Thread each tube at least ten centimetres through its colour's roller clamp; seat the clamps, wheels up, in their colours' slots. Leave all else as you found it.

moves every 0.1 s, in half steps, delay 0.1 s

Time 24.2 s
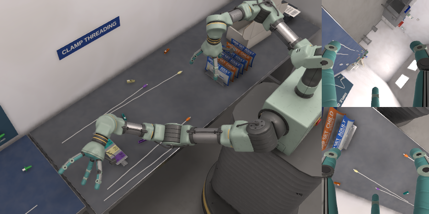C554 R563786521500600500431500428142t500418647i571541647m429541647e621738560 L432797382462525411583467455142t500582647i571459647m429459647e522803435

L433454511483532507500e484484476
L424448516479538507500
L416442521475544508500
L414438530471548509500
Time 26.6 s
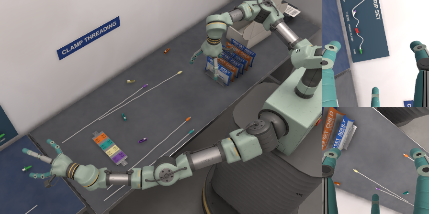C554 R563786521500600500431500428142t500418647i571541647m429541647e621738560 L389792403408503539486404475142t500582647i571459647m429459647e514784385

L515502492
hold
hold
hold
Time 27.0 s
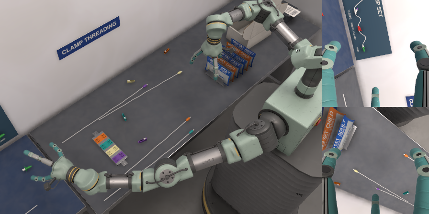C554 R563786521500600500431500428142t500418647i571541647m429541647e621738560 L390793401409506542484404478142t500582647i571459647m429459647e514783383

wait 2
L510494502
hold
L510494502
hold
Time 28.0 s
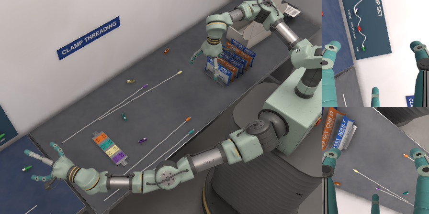C554 R563786521500600500431500428142t500418647i571541647m429541647e621738560 L391793402409506542484404478142t500582647i571459647m429459647e515784381

L511488517490508504500
L516478540477518508500
L526470565459528512500
L540468587440542519500
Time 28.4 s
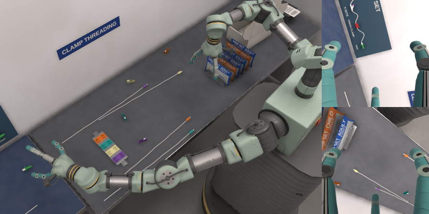C554 R563786521500600500431500428142t500418647i571541647m429541647e621738560 L392792406412507547485402487142t500582647i571459647m429459647e514783382

L554474601425552524500
L569488605413562526500
L582508596403568525500
L593530575398572524500
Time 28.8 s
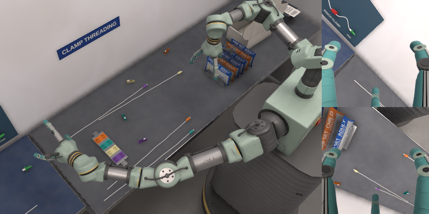C554 R563786521500600500431500428142t500418647i571541647m429541647e621738560 L401789423428522566503406534142t500582647i571459647m429459647e514779380

L599548549396574520500
L600560519399572516500
L596564491405570511500
L588564470414562505500
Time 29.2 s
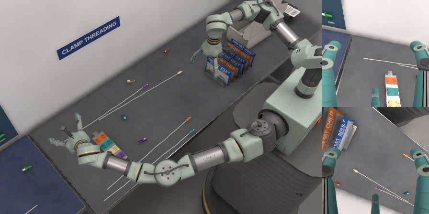C554 R563786521500600500431500428142t500418647i571541647m429541647e621738560 L417799431454558567537444574142t500582647i571459647m429459647e514772377

L578556457425554502500
L566546453437544498500
L552534457453534497500
L535520468467522497500
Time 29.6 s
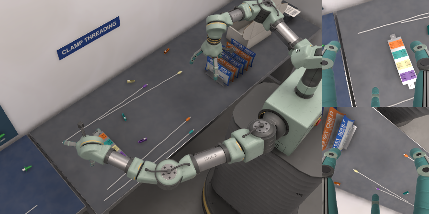C554 R563786521500600500431500428142t500418647i571541647m429541647e621738560 L431810424471583547562478575142t500582647i571459647m429459647e515767374

L522510482483512497500
hold
hold
hold
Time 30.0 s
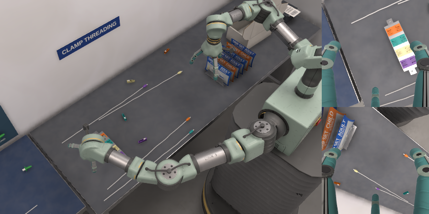C554 R563786521500600500431500428142t500418647i571541647m429541647e621738560 L434812420476588541568485572142t500582647i571459647m429459647e515765373

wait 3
L502498500
L500498500
hold
L502496500
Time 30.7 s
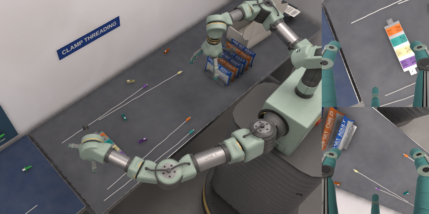C554 R563786521500600500431500428142t500418647i571541647m429541647e621738560 L433813420476588541567485572142t500582647i571459647m429459647e514765374

hold
hold
R507506493500488502500t500508500i493496500m507496500 L516496501492506501500t500492500i493504500m507504500
R512516484500474502500t500512500i490494500m510494500 L531496505486512500500t500488500i489506500m511506500
R520532471500454502500t500511500i490494500m510494500 L554496510473522498500t500489500i490506500m510506500
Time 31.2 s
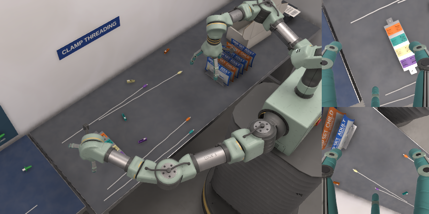C554 R563787521500600500434500425138t500423647i567538647m433538647e621738560 L434813420477589539569487571138t500577647i567461647m433461647e515765373

R524542462503440504500t500508499i491495499m509495499 L573494515465532493500t500491500i491505500m509505500
R527550453503430504500t500506500i491495500m509495500 L592494518456542491500t500494500i490506500m510506500
R527552453503426504500t500505500i491495500m509495500 L600494521451546487500t500495500i490506500m510506500
R527552453503426504500t500506500i490494500m510494500 L598496519455546485500t500495500i491505500m509505500
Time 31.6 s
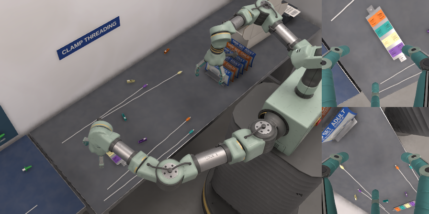C554 R567796513498600501470500405109t500435647i553531647m447531647e620743560 L449813423488597519584499555108t500565647i552470647m448470647e515762372

R527548455505430503500t500507500i490494500m510494500 L586496519461540484500t500493500i490506500m510506500
R522538462504444501500t500508500i490494500m510494500 L565496512472530486500t500492500i490506500m510506500
R516526473502460502500t500508500i490494498m510494498 L544496509480520489500t500492500i490506500m510506500
R510514486t500508500i490494494m510494494 L525496504t500492500i490506500m510506500
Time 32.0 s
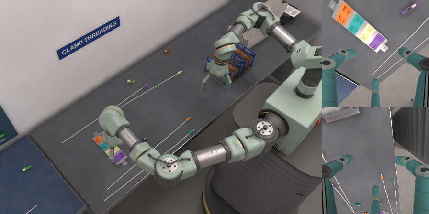C554 R571803507496600502503502400088t500443647i543525647m457525647e618745559 L461813425497600502592502538088t500557647i543476647m457476647e514760374

R507504495500492500500t500508500i490494490m510494490 Lt500492500i489506500m511506500
R504500499500498500500t500508500i489494488m511494488 Lt500492500i489506500m511506500
Rt500511495i490494492m510494492 Lt500489500i489506500m511506500
Rt500512491i490495495m510494495 Lt500488500i489507500m511507500
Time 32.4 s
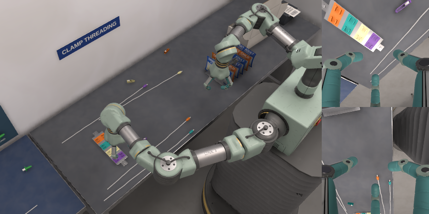C554 R571804505496600502509503400056t500455646i527516634m473516634e618746559 L463813425500600499594501535059t500545647i529483647m471483647e514759375

Rt500512488i491495498m509495498 Lt500488500i489506500m511506500
Rt500513490i489494499m511494499 Lt500487499i495503499m505503499
R504496499t500510494i491494500m509495500 Lt500487499i495503499m505503499
R506494501t500507498i496497500m504498500 Lt500487500
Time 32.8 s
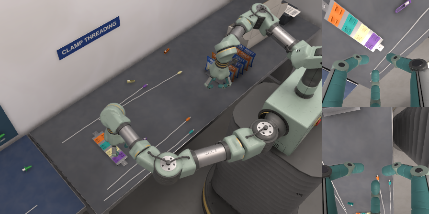C554 R571804505496600502509502400028t500471633i516509633m484509633e618746559 L463813425500600500594501535034t500529646i520489647m480489647e514759376

Rt500505500i497498500m503498500 Lt500498499i494503498m506503498
Rt500504500i498499500m502499500 Lt500492496i485509493m515509493
Rt500506500 Lt500497499i498501499m502501499
R502498500t500507500 Lt500489497i492505496m508505496
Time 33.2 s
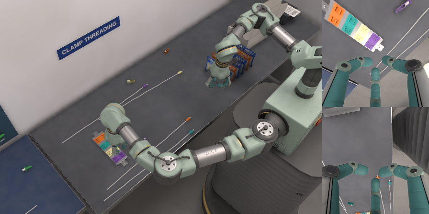C554 R572804506496600502509502400020t500476633i513507633m487508633e618746559 L463813425500600500593501535014t500521644i510494643m490494643e514759376

Rt500506500 Lt500503502i508495504m492495504
Rt500505500 Lt500501501i502499501m498499501
Rt500501499i497499499m503498499 Lt500504503i508495504m492495504 B500500498
Rt500503497i494497496m506497496 B500500491
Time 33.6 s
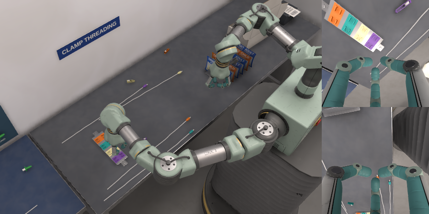C554 R572804506496600502509503400014t500484633i512507633m488507633e618746559 L463813425500600500594501535019t500520646i514492645m486492645e514759376

Rt500502500i501500500m499500500 B501500481
Rt500501501i502501501m498501501 B501500471
B501500461
B502500452
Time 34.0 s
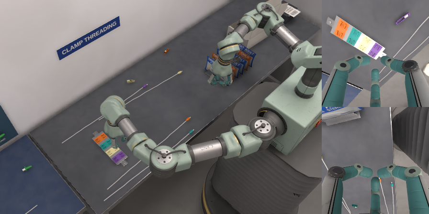C554 R576804511496600502501503400012t500485632i512507632m488507632e627746561 L462813440500600500596500528025t500521647i518490647m482490647e509759386

L504496499 B502500444
B502500437
B502500430
B503500424
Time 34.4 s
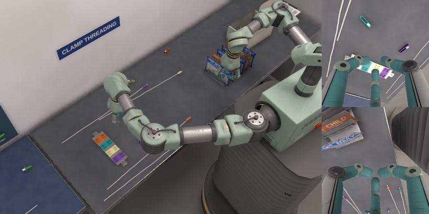C554 R587804521496600503486502401012t500485632i512507632m488507632e642746563 L463813468500600500599500513025t500521647i518490647m482490647e502759404

B503500421
B503501418
B503501417
B503500417
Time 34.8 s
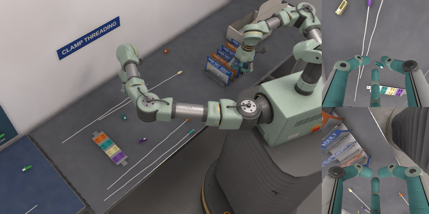C554 R609804534497600504460502408012t500485632i512507632m488507632e676746559 L475813515499600500599500486025t500521647i518490647m482490647e496759448

B503499418
B502500420
B502500424
B502500429
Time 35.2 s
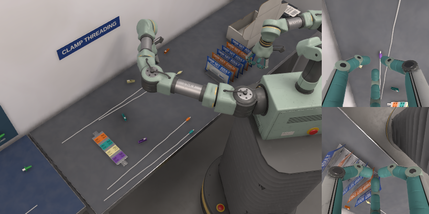C554 R631804540498600504440502420012t500485632i512507632m488507632e702746549 L497813553499600500593501464025t500521647i518490647m482490647e501759482

B502500435
B502501443
B502500451
B502500459
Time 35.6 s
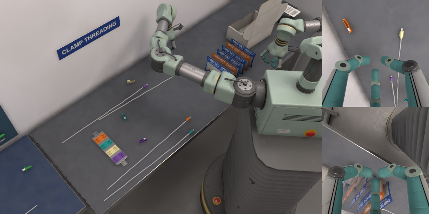C554 R646804541499600505428502430012t500485632i512507632m488507632e715746540 L515813575499600500586501450025t500521647i518490647m482490647e507759502

B501500468
B501500479
B500500489
hold
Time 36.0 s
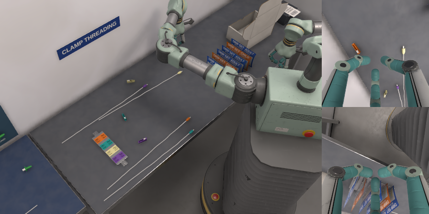C554 R654804541499600505423502437012t500485632i512507632m488507632e725746533 L527813586499600500582501442025t500521647i518490647m482490647e514759516

hold
hold
hold
hold
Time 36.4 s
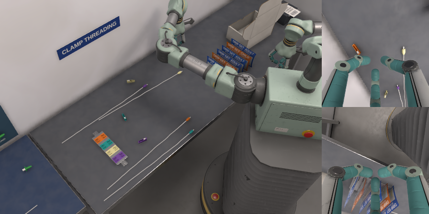C554 R654804541499600505423503437012t500485632i512507632m488507632e725746533 L526813586499600500582501442025t500521647i518490647m482490647e514759516

L495508505
L486522514
L474540526
L469550535
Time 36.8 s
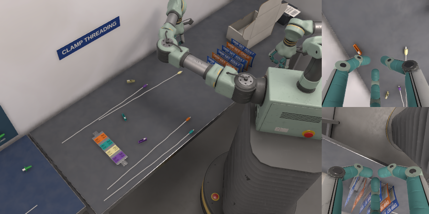C554 R654804541499600505423502437012t500485632i512507632m488507632e725746533 L525815587499600500582501442025t500521647i518490647m482490647e514760517

L471546533
L477534524500498500500
L488516512
hold
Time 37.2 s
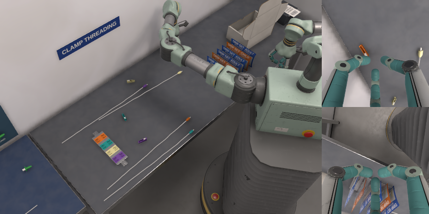C554 R654804541499600505423502437012t500485632i512507632m488507632e725746533 L520823593500600499582500443025t500521647i518490647m482490647e518763522

hold
hold
L497508505
L492522513502502500500
L486542526
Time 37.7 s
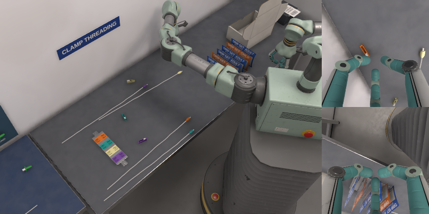C554 R654804541499600505423503437012t500485632i512507632m488507632e725746533 L519825594500600500582500443025t500521647i518490647m482490647e520764523

L481554531
L482558529
L487552520
L493542509
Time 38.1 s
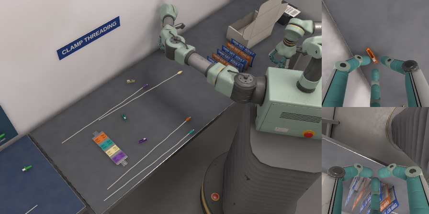C554 R654804541499600505423502437012t500485632i512507632m488507632e725746533 L516833599500600500582500442025t500521647i518490647m482490647e525768528

L498530502
L500516498
hold
hold
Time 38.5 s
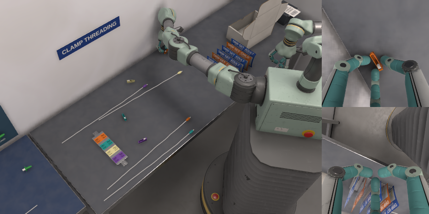C554 R654804541499600505423502437012t500485632i512507632m488507632e725746533 L515840600500600500582500442025t500521647i518490647m482490647e528771531

hold
Lt500495500i496502500m504502500
Lt500494500i495503500m505503500
Lt500494500
Lt500494500i495503500m505503500
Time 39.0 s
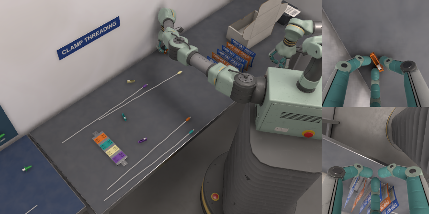C554 R654804541499600505423502437012t500485632i512507632m488507632e725746533 L515840601500600500582500442019t500517647i515491647m485491647e528771531

Lt500499500i495503500m505503500
Lt500500499i500501499m505504499
Lm506504499
Lt500494498i496503498m502502498
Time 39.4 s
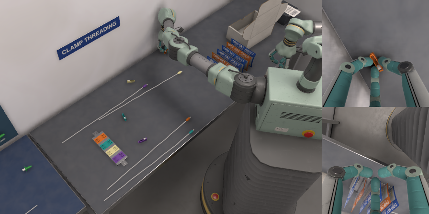C554 R654804541499600505423502437012t500485632i512507632m488507632e725746533 L515840601500600500582500442012t500516648i511493647m490493647e528771531

Lt500492498i494504498m503503498
hold
Lt500494498
Li498504499m502504498
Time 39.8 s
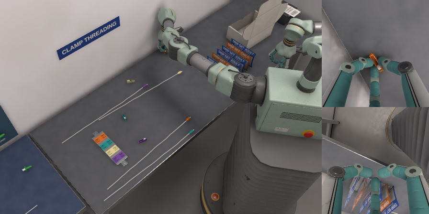C554 R654804541499600505423502437012t500485632i512507632m488507632e725746533 L515840601500600500582500442009t500514648i509493646m491493647e528771531

hold
hold
L503480495
L505462495
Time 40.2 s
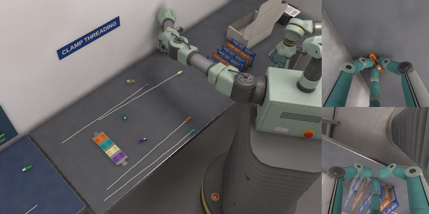C554 R654804541499600505423502437012t500485632i512507632m488507632e725746533 L515840601500600500582500442009t500514648i509493647m491493647e528771531

L513436492500492498500
L524422486501482496500
L551416474500458490500t500494497i499505498m501504499
L577420462500438484500
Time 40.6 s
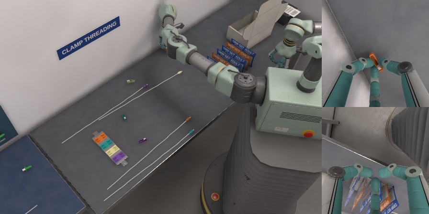C554 R654804541499600505423502437012t500485632i512507632m488507632e725746533 L517832600501600501584499446009t500515648i509493647m491493646e525767529

L594424453497422480500
L601428450495416479500i496503498m503504498
L603430449492414477500
L603432449488414478500
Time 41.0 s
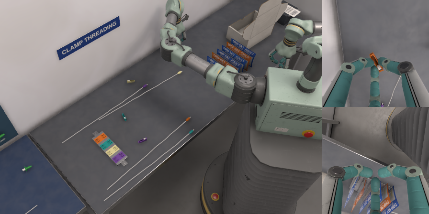C554 R654804541499600505423502437012t500485632i512507632m488507632e725746533 L531818593511599502598490484009t500515647i509493646m491493647e518763521

L605436449486414476500i498504499
L609446448482412475500
L613462448480408473500
L617480445475406471500i500505499
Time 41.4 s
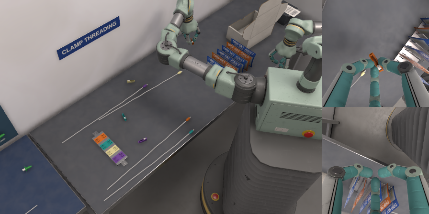C554 R654804541499600505423502437012t500485632i512507632m488507632e725746533 L550808585523597504591477536007t500515647i507493646m492493646e514763516

L617492445471404472500
L619496443467406471500
L619494443465406471500i498503498e507540503
L617492445463410469500
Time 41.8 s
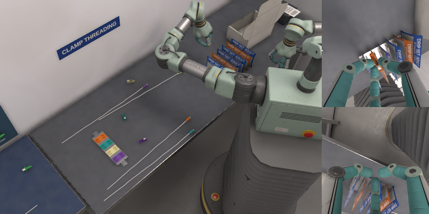C554 R654804541499600505423502437012t500485632i512507632m488507632e725746533 L571805576536593506553475581007t500515647i507494646m492493646e513767514

L607486449463418471500
L594480455466430475500
L571480465473446482500
L551482476480462487500
